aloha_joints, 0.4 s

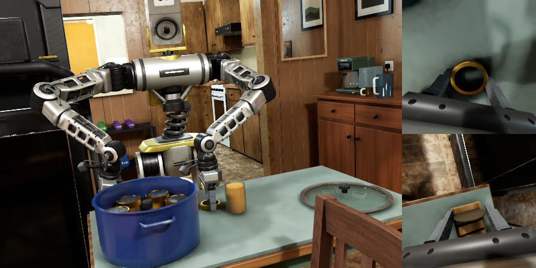R joints 79 57 -124 108 76 -77 -36, 277 -339 59, -34 -29 -90, -94 2 35, 64. L joints 75 10 -117 85 -105 60 -14, 383 12 27, 0 0 -100, -99 13 0, 70. Torso joints 468. Base. Camera 1526 -345 492, -94 28 -18, 30 95 -9
[1.302, 0.171, -2.044, 1.488, -1.833, 1.047, -0.247, 0.64, 1.387, 0.998, -2.163, 1.882, 1.332, -1.350, -0.621, 0.58, 0.468, 0.000, 0.000, 0.000]

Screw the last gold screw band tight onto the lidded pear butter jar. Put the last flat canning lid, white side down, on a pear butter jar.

[1.315, 0.177, -2.038, 1.507, -1.828, 1.057, -0.241, 0.50, 1.401, 1.009, -2.158, 1.900, 1.337, -1.365, -0.621, 0.54, 0.468, 0.000, 0.000, 0.000]
